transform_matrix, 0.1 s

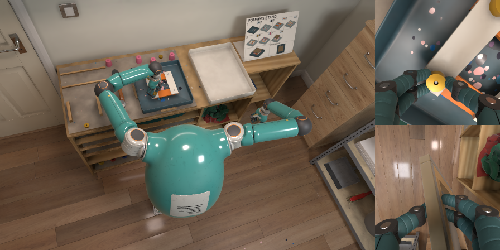R 302 -528 -14, 0 0 -100, 96 27 0, 9, tips 0 -13 144, 12 13 146, -12 11 146. L 505 113 72, -1 0 -100, 73 -68 0, 18, tips 0 17 145, 12 -17 146, -12 -17 146. Base. Camera -428 199 1476, 44 -17 -88, -12 -98 13
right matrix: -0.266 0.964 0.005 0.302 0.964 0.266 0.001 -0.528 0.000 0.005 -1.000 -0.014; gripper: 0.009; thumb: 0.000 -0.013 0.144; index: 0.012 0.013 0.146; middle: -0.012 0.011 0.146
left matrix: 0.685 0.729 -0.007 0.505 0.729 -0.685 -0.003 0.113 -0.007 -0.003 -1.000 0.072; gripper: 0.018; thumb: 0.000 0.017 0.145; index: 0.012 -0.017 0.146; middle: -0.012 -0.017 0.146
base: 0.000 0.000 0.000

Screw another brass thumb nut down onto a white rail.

right matrix: -0.267 0.964 0.007 0.302 0.964 0.267 -0.001 -0.528 -0.003 0.006 -1.000 -0.014; gripper: 0.000; thumb: 0.000 0.006 0.135; index: 0.012 -0.004 0.138; middle: -0.012 -0.003 0.139
left matrix: 0.952 0.305 -0.013 0.503 0.305 -0.952 -0.005 0.113 -0.014 0.001 -1.000 0.072; gripper: 0.002; thumb: 0.000 0.002 0.139; index: 0.012 -0.006 0.142; middle: -0.012 -0.005 0.142
